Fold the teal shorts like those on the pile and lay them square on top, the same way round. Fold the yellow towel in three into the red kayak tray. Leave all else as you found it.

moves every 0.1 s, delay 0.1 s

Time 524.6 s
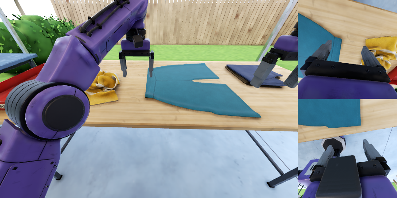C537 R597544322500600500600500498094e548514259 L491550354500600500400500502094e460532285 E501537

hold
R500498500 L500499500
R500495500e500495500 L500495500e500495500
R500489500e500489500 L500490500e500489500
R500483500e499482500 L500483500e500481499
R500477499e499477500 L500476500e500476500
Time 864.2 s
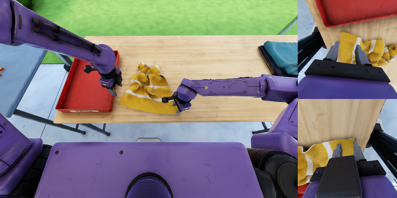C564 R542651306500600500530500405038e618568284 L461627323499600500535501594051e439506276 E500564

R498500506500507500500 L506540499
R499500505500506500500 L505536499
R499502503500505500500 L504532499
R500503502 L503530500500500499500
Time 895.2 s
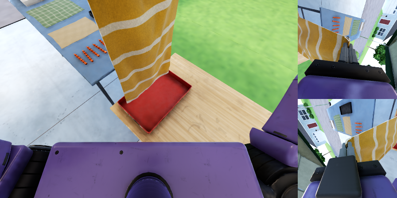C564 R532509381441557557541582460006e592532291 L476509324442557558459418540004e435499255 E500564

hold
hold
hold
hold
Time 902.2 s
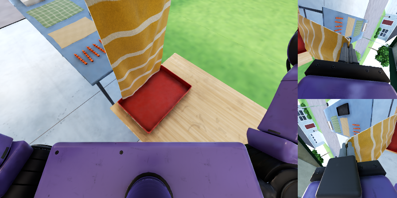C564 R528523388443560556543580458006e591537295 L472522331443560556457420542004e428501263 E500564

R500517499 L500517499
R502517498498500498500 L502517497498499498500
R504517495498500497500 L504517495497500497500
R508517492497500496500 L508517492497500496500
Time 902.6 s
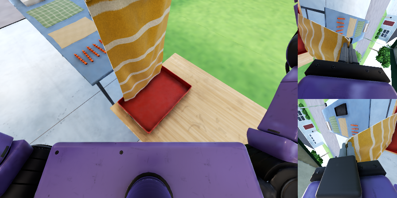C564 R528528388443561555544579457006e594539295 L472528331444561555456421543004e427502264 E500564

R512517488497500496500 L512517488497500496500
R516517485496500496500 L515517485497500496500
R518517483496500497500 L518517483496500496500
R519517482496500497500 L518517482496500496500
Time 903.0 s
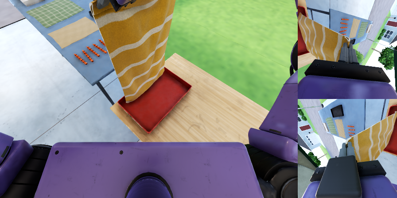C564 R531534385446565553547576454006e598541293 L475534328446565553453424545004e428502263 E500564

R518518483496500497500 L518518482496500496500e508499500
R517519484496500496500 L517519483496500496500e505502506
R516520484496500495500 L516520484496500496500e503504511
R516522484496500495500 L516521484496500495500e503504511
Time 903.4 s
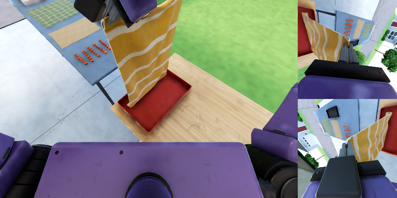C564 R536539379448569551549572451006e604543290 L480539322449569551451428548004e430501263 E500564

R517523483496500495500 L517523484495500495500e505503508
R518525482495500495500 L518524482495500495500e507501506
R519526481495499495500 L519526481495500495500e508501505
R519527481495499496500 L520527481496500495500e509501505
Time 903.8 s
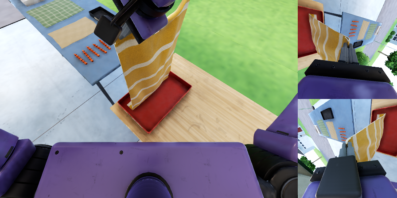C564 R542547373453574547553567448006e611545285 L486547316452574547447433552004e432502266 E500564

R519527481495499496500 L520527481496500495500e509502507
R519527481495500496500 L520528481495500495500e509504512
R520527481495500495500 L520528481495500495500e508507517
R520528481496500495500 L519528481495500495500e508508518
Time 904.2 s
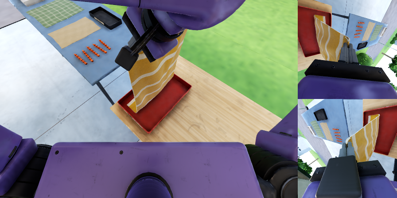C564 R547555368455578544556563445006e615548282 L491554311456578545445437554004e434503268 E500564

R520528481496500495500 L519528481495500495500e509507515
R519528481496500495500 L519527481495500495500e510506512
R519527481495500495500 L519527481495500495500
R518526482495500495500 L518526482495500495500
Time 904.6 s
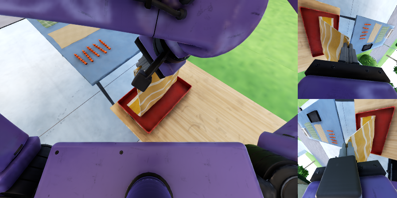C564 R553563362459582541558558443006e620551277 L497563305459582540442443558004e437505272 E500564

R517524483495500496500 L517525483495500495500
R516523485495500496500 L516523485496500495500
R515522486495500495500 L515521485496500495500
R514520487495500495500 L513519487496500495500e505507512
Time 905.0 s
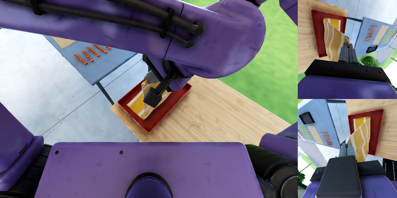C564 R559571357463585536561552440006e624554272 L503571300463586536439448560004e441506275 E500564

R512517488496500495500 L512517488495500495500e504507512
R510514489495500495500 L510515490495500495500e502507512
R508512491495500495500 L509512491495500495500
R507509494495500495500 L507509493495500494500
